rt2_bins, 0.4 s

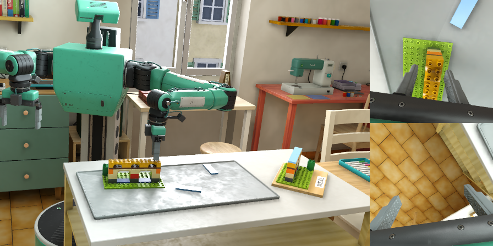R 634 -87 1000, 0 1 -100, 0 100 1, 110. L 528 380 902, 1 0 -100, 97 25 1, 46. Base. Camera 2074 569 1514, -95 -6 -29, -9 99 9

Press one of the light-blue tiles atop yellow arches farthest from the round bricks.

0 128 128 128 128 128 128 0 98 162 126 129 129 74 148 128 128 128
